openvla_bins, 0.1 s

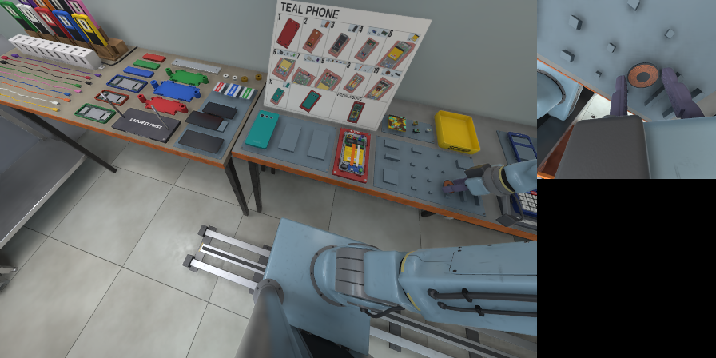R 515 27 510, -20 23 95, 89 -37 27, 44. Base. Camera 1310, 0 -46 -89

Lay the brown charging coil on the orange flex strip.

128 128 129 128 128 128 155 128 128 128
